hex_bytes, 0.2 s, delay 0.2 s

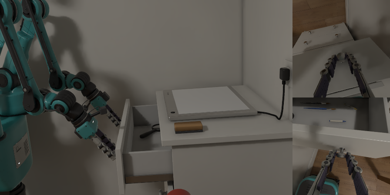R -159 506 1207, 56 81 15, 0 19 -98, 33. L -161 507 1537, 57 82 9, -4 -7 100, 34. Camera 567, -2 25 97, 100 7 0

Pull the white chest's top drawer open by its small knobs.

6B37FC7517F37357F6CD19428137527FF8C57FEFF5
